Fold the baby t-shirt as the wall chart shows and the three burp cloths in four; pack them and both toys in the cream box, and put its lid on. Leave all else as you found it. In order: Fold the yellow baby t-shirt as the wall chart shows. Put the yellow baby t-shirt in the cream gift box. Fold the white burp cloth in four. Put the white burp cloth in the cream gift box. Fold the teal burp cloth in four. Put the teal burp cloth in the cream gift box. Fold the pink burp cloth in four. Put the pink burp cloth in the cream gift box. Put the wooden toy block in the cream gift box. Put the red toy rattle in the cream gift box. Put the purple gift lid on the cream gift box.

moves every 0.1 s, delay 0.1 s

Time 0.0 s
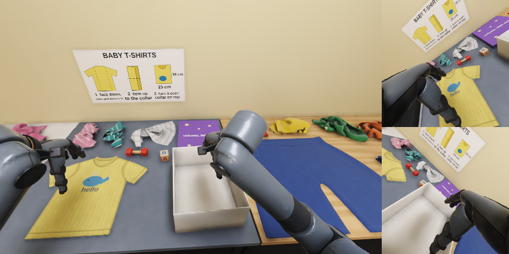C536 R516601342499600500479500598096t517487622i529606624m506607625r482607621e580614284 L415592326500600501522501402096t517513622i529394623m506393625r482393621e390604240 E488536

hold
E510506
E535520
E567538
E594552
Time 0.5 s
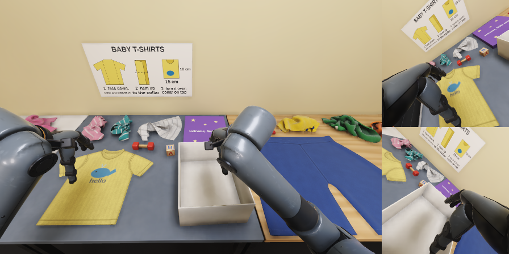C539 R525600341499600500486500599096t517487622i529606624m506607625r482607621e584613279 L422591332500600501514501401096t517513622i529394623m506393625r482393621e391603249 E492539

E604558
E593552
E563535
hold
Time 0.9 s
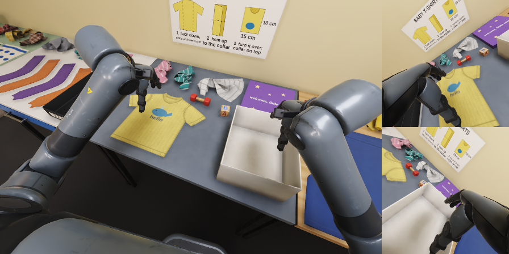C552 R567596324499600500527500596096t517487622i529606624m506607625r482607621e596608243 L470587357500600501474501404096t517513622i529394623m506393625r482393621e408599292 E516552

hold
hold
hold
hold
hold
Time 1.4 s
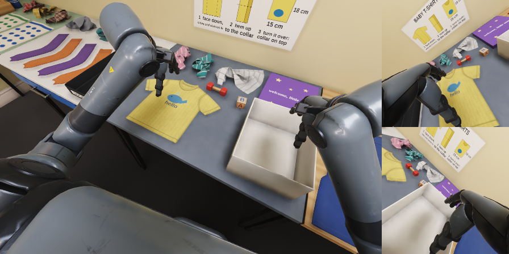C554 R574595319499600500534500594096t517487622i529606624m506607625r482607621e597608237 L479586359500600501466501406096t517513622i529394623m506393625r482393621e413598300 E520554

hold
R500496500e500497500 L500496500e500497500
R500489500e500489500 L500489500e500489500
R500481500e500482500 L500481500e500482500
R500476499e500478502 L500476499e501477502
R500474499e500478504 L500474499e501477503
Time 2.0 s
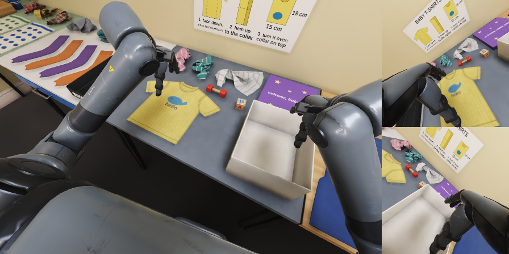C554 R574594319499600500534500594096t517487622i529606624m506607625r482607621e597607237 L479586359500600501466501406096t517513622i529394623m506393625r482393621e413598300 E520554

R500476500e500478503 L500476500e501478502
R500479500e500479501 L500478501e500479500
R500480500e500479499 L500480500e500480499
R500482500e500480497 L500482500e499480497
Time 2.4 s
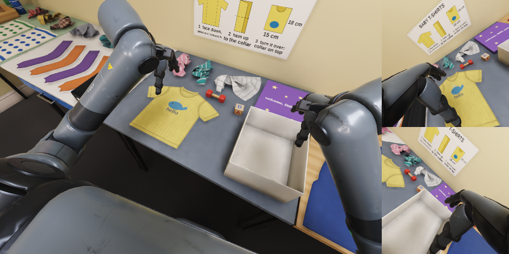C554 R574593319499600500534500594096t517487622i529606624m506607625r482607621e597607238 L479584359500600501466501406096t517513622i529394623m506393625r482393621e413597301 E520554

R500489500e500484494 L500489500e498485495
hold
hold
hold
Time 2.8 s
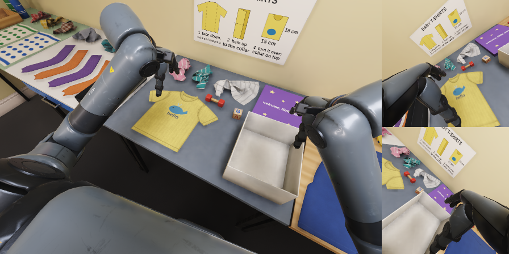C554 R574595319499600500534500594096t517487622i529606623m506607625r482607621e597608236 L479586360500600501466501406096t517513622i529394623m506393625r482393621e413598300 E520554

L500499500
hold
B500500501
B500500506
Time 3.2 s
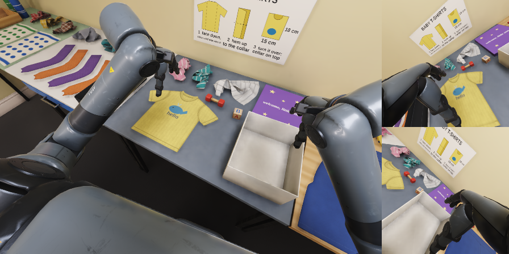C554 R574595319499600500534500594096t517487622i529606623m506607625r482607621e597608236 L479586359500600501466501406096t517513622i529394623m506393625r482393621e413598299 E520554

B500500515
B500500525
B500500533
R498499500 L498500500 B500500539
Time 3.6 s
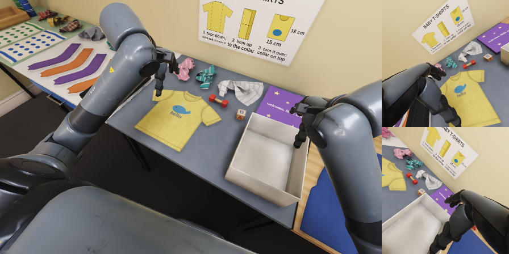C554 R574595319499600500534500594096t517487622i529606623m506607625r482607621e596608238 L479586359500600501466501406096t517513622i529394623m506393625r482393621e412598298 E520554

B500500546
B500500553
B500500559
R499500501 L499500500 B500500564
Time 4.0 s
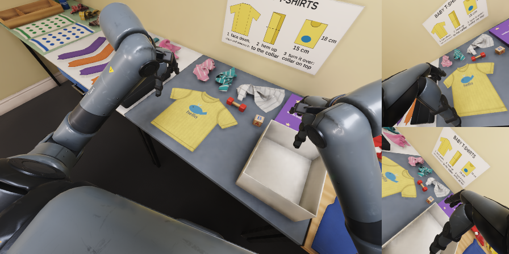C554 R573595319499600500534500594096t517487622i529606623m506607625r482607621e597608237 L479586359500600501466501406096t517513622i529394623m506393625r482393621e413598299 E520554

B500500569
B500500574
L499499499 B500500578
B500500581
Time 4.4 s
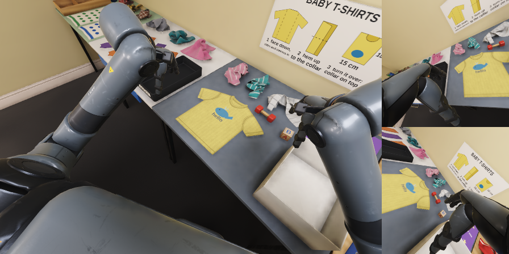C554 R573595319499600500534500594096t517487622i529606623m506607625r482607621e597608237 L479586359500600501466501406096t517513622i529394623m506393625r482393621e413598299 E520554

B500500583
B500500584
B500500585
B500500585
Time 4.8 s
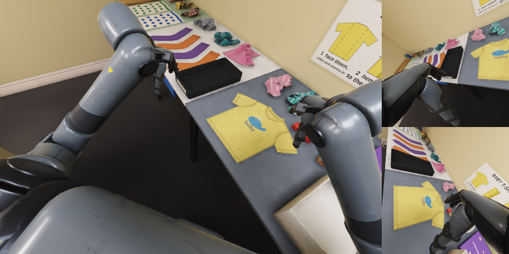C554 R573595319499600500534500594096t517487622i529606623m506607625r482607621e597608237 L478586359500600501466501406096t517513622i529394623m506393625r482393621e413598299 E520554

B500500584
B500500582
B500500579
B500500576
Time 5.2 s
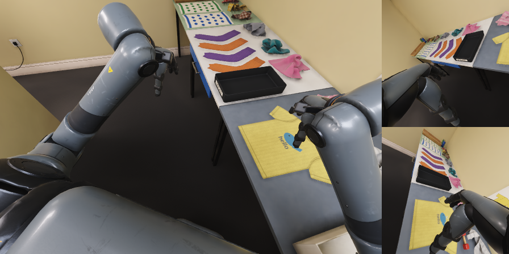C554 R573595319499600500534500594096t517487622i529606623m506607625r482607621e597607237 L478586359500600501466501406096t517513622i529394623m506393625r482393621e413598299 E520554

B500500571
B500500566
L501500500 B500500561
B500500555
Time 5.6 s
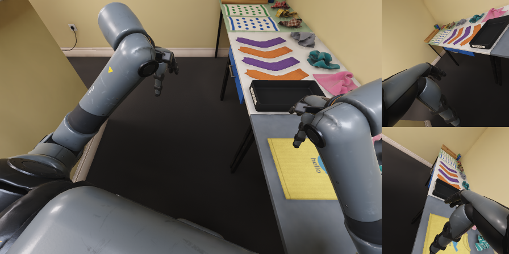C554 R573595319499600500534500594096t517487622i529606623m506607625r482607621e597607237 L478586359500600501466501406096t517513622i529394623m506393625r482393621e413598299 E520554

B500500548
B500500540
R501500499 B500500533
B500500526
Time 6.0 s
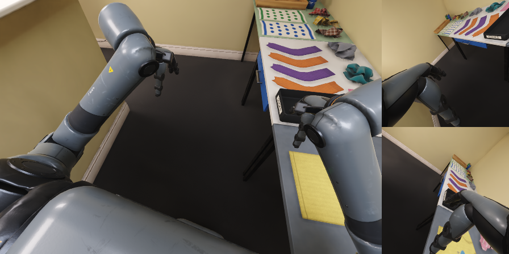C554 R573595319499600500534500594096t517487622i529606623m506607625r482607621e597607237 L479586359500600501466501406096t517513622i529394623m506393625r482393621e413598299 E520554

B500500518
R501500499 L502500500 B500500510
B502500503
B508500500
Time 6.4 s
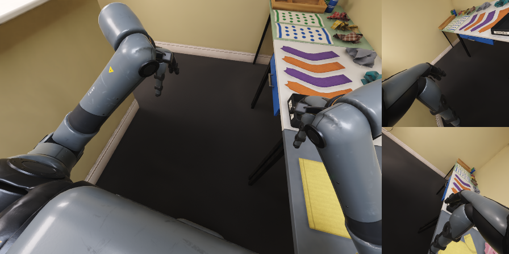C554 R574595319499600500534500594096t517487622i529606623m506607625r482607621e597608237 L479586359500600501466501406096t517513622i529394623m506393625r482393621e413598299 E520554

B518500499
B528500499
L501502504 B537500499
B546500499
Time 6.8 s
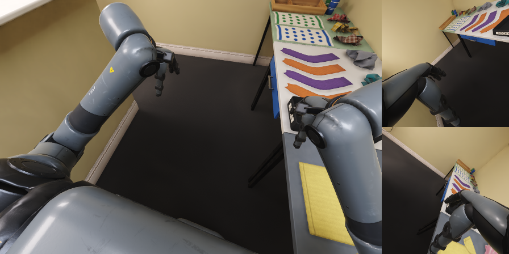C554 R574595319499600501534500594096t517487622i529606623m506607625r482607621e597608238 L479586360500600501466501406096t517513622i529394623m506393625r482393621e413598301 E520554

B553500500
B559500500
B563500500
B567500500
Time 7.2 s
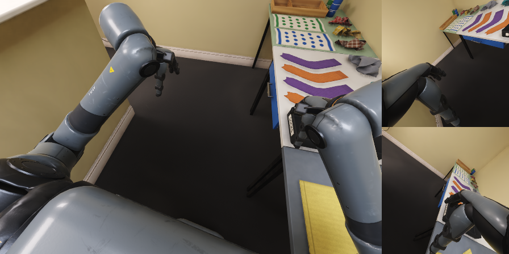C554 R574595319499600500534500594096t517487622i529606623m506607625r482607621e598608240 L479586360500600501466501406096t517513622i529394623m506393625r482393621e414598303 E520554

B569500500
B569500500
B567500500
B565500500
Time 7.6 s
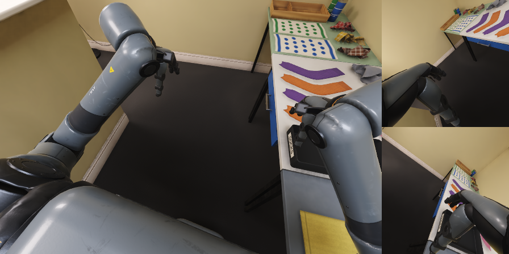C554 R574595319499600500534500594096t517487622i529606623m506607625r482607621e597608236 L479586359500600501466501406096t517513622i529394623m506393625r482393621e413598299 E520554

B561500499
B555500499
B548500500
B541500500
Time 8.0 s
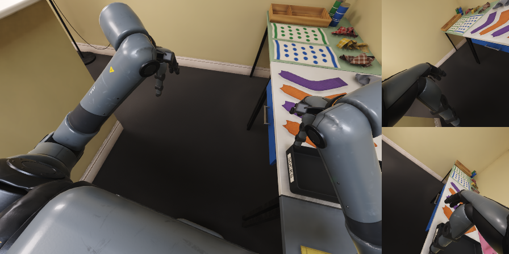C554 R574595319499600500534500594096t517487622i529606623m506607625r482607621e597608236 L479586359500600500466500406096t517513622i529394623m506393625r482393621e413598299 E520554

B532500500
B523500500
B512500500
B504500499
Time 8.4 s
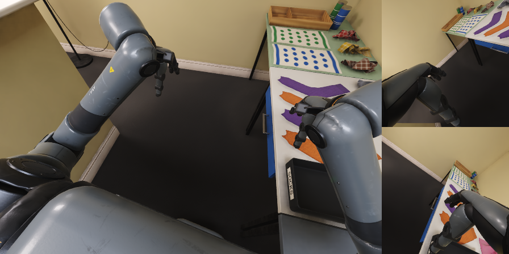C555 R574595319499600500534500594096t517487622i529606623m506607625r482607621e596607236 L479586359500600500466500406096t517513622i529394623m506393625r482393621e413598299 E520554

B500500494
B499500487
B499500478
R502501501 B500500471
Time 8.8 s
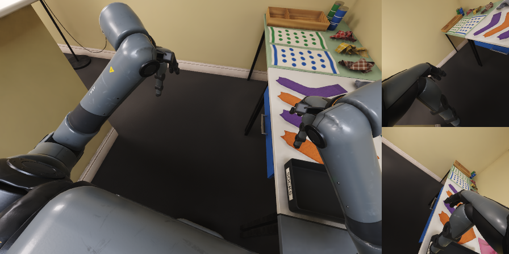C554 R574595319499600500534500594096t517487622i529606623m506607625r482607621e597608237 L479586360500600501466501406096t517513622i529394623m506393625r482393621e413598300 E520554

L502500501 B500500464
B500500458
B500500452
B500500446
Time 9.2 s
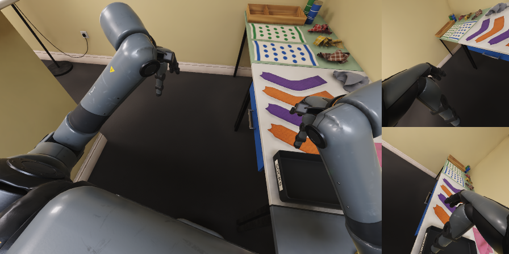C554 R574595319499600500534500594096t517487622i529606623m506607625r482607621e597608236 L479586359500600501466501406096t517513622i529394623m506393625r482393621e413598299 E520554

R501500499 L501500500 B500500440
B500500435
B500500431
B500500426
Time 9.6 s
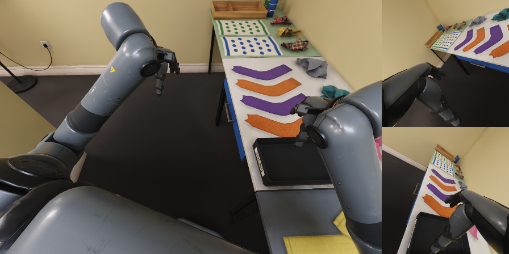C554 R574595319499600500534500594096t517487622i529606623m506607625r482607621e597608236 L479586359500600501466501406096t517513622i529394623m506393625r482393621e413598300 E520554

B500500423
B500500420
L501500499 B500500418
B500500415
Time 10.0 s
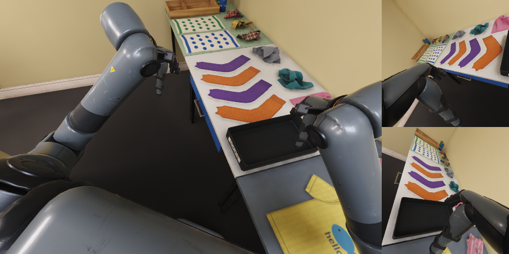C554 R574595319499600500534500594096t517487622i529606623m506607625r482607621e597608236 L479586360500600501466501406096t517513622i529394623m506393625r482393621e413598300 E520554

B500500414
B500500414
B500500414
B500500415
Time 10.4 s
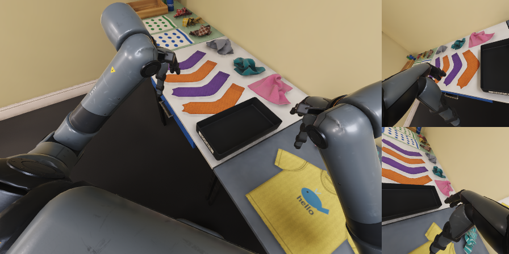C554 R574595319499600500534500594096t517487622i529606623m506607625r482607621e597608233 L480586359500600501466500406096t517513622i529394623m506393625r482393621e416598302 E520554

B500500417
B500500420
B500500422
B500500425
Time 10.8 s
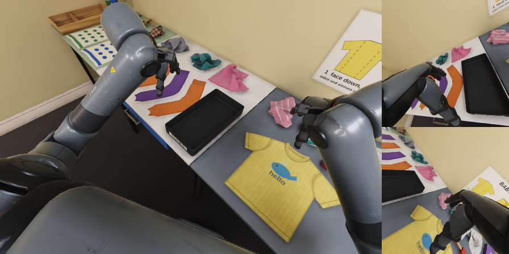C554 R574595319499600500534500594096t517487622i529606623m506607625r482607621e597608236 L480586359500600501466500406096t517513622i529394623m506393625r482393621e413598300 E520554

B500500430
B500500435
L499500500 B500500440
B500500446
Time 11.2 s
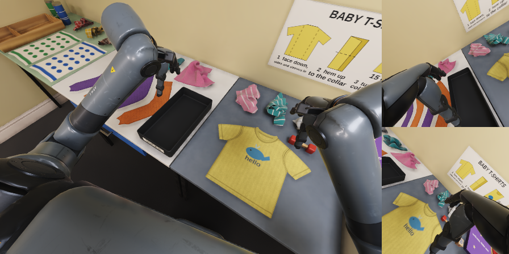C554 R574595319499600500534500594096t517487622i529606623m506607625r482607621e597608236 L480586359500600501466501406096t517513622i529394623m506393625r482393621e413598300 E520554

B500500452
B500500458
R499499500 L499500500 B500500464
B500500471
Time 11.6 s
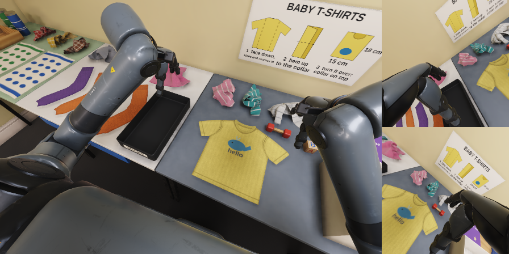C554 R574595319499600500534500594096t517487622i529606623m506607625r482607621e597608236 L479586359500600501466501406096t517513622i529394623m506393625r482393621e413598300 E520554

R499500501 B500500479
L499500500 B500500487
L498500500 B500500494
hold
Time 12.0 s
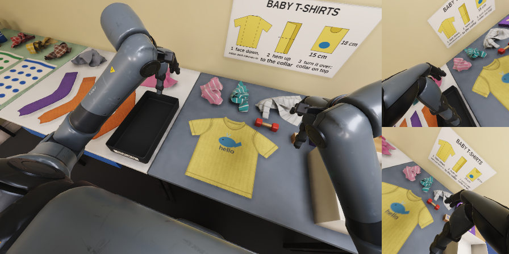C554 R574595319499600500534500594096t517487622i529606623m506607625r482607621e597608236 L479586360500600501466501406096t517513622i529394623m506393625r482393621e413598300 E520554

R499500500
hold
hold
hold
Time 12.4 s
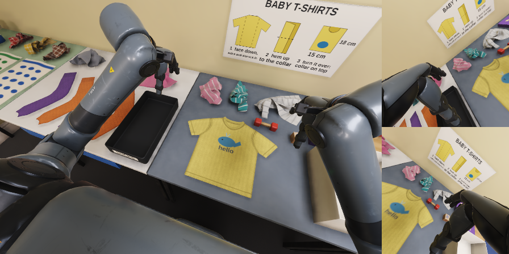C554 R574595319499600500534500594096t517487622i529606623m506607625r482607621e597608236 L479586359500600501466501406096t517513622i529394623m506393625r482393621e413598299 E520554

E488498
E463495
E436491
E424490
E435491
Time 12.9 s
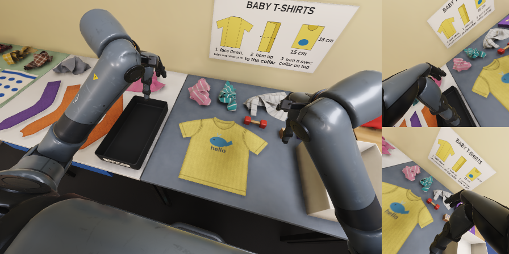C553 R563595327499600500522500598096t517487622i529606623m506607625r482607621e596608248 L464587356500600501478501402096t517513622i529394623m506393625r482393621e405599288 E513553

hold
hold
hold
hold
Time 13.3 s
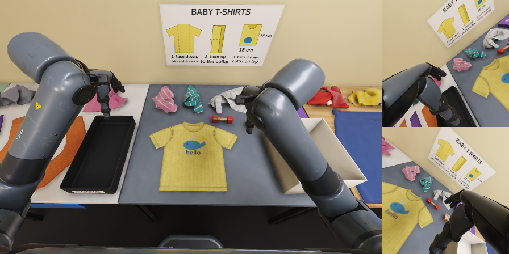C552 R540596338499600500500500600096t517487622i529606623m506607625r482607621e590608268 L438587345500600501500501400096t517513622i529394623m506393625r482393621e395599266 E500552

hold
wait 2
B500500503
B500500515
B500500533
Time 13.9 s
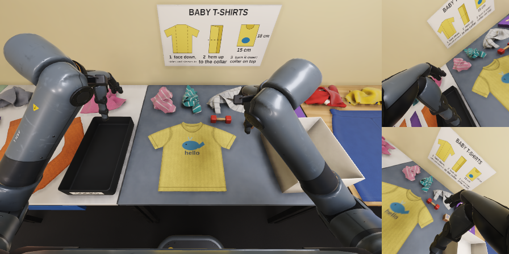C552 R540596338499600500500500600096t517487622i529606623m506607625r482607621e589608269 L437587344500600501501501400096t517513622i529394623m506393625r482393621e395599265 E500552

R498500500 L498500499 B500500552
B500500562
R497499500 L497500499 B500500566
B500500563
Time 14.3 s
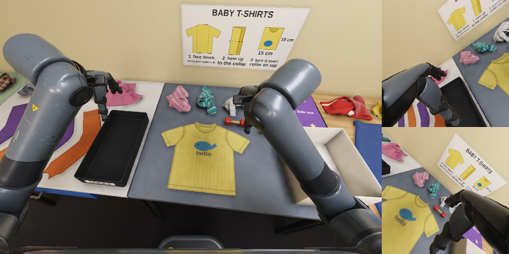C552 R539596338499600500500500600096t517487622i529606623m506607625r482607621e589609269 L437587344500600501501501400096t517513622i529394623m506393625r482393621e395599265 E500552

B500500555
B500500541
B500500523
R502500500 L502500501
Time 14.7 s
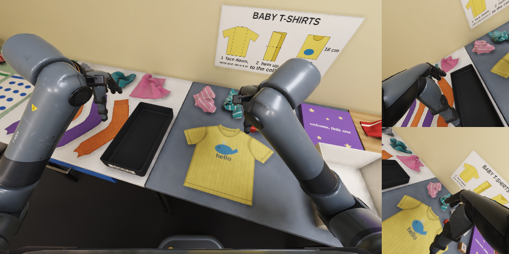C552 R539596339499600500500500600096t517487622i529606623m506607625r482607621e590608269 L437587344500600501501501400096t517513622i529394623m506393625r482393621e395599265 E500552

hold
hold
R501500499
hold
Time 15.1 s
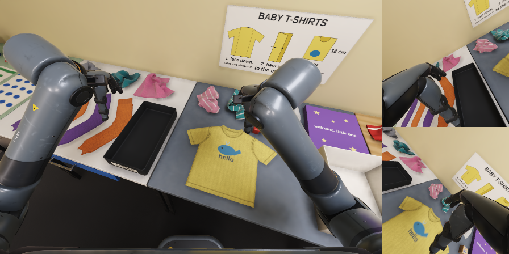C552 R540596339499600500500500600096t517487622i529606623m506607625r482607621e589608269 L437587344500600501501501400096t517513622i529394623m506393625r482393621e395599265 E500552

hold
hold
hold
E493501
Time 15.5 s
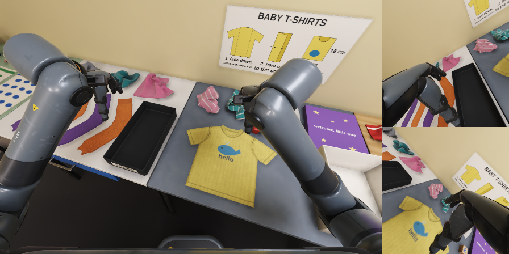C552 R540596338499600500500500600096t517487622i529606623m506607625r482607621e590609269 L437587344500600501501501400096t517513622i529394623m506393625r482393621e395599265 E500552

E474502
E452504
E442504
E453503
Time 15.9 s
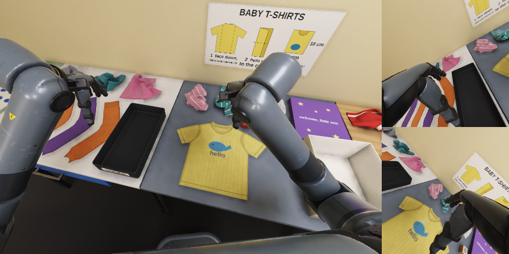C552 R523596343499600500484500599096t517487622i529606623m506607625r482607621e583608282 L420587334500600501516501401096t517513622i529394623m506393625r482393621e391599249 E491552

hold
hold
hold
hold
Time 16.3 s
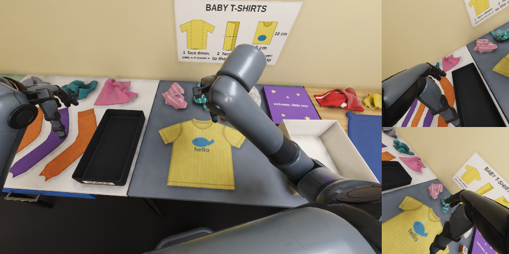C553 R512596345499600500475500597096t517487622i529606623m506607625r482607621e578608290 L411587326500600501525501403096t517513622i529394623m506393625r482393621e390599239 E486553

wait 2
R499500502500498500500m500499500r500499500 L505500499500502500500m500501500r500501500
R498500504500497500500t500502501i500498501m500498500r500498500 L511501499500505500500t500498501i500502501m500502500r500502500
R496501507500495500500t500506502i500497501 L517501498500509500500t500494502i500503501
R495502509500493500500t500502501i500498501m500498500r500498500 L522502497500512500500t500498501i500502501m500502500r500502500
